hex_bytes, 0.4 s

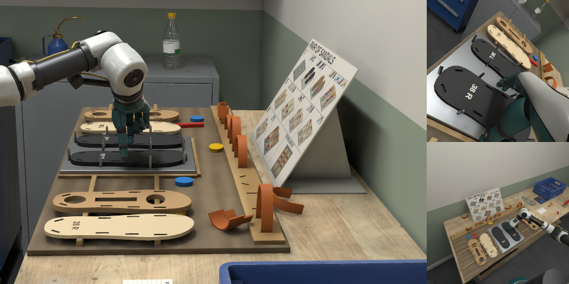R -180 461 1488, 4 100 0, -6 0 100, 95, tips 15 -8 124, 24 102 126, 7 102 125, -10 40 66, -21 39 60. Base. Camera 525, 1 29 96, 100 -3 0

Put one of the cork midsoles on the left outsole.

81D39275C7F18237E3011800800800800800800800800800800800800800800800800800800
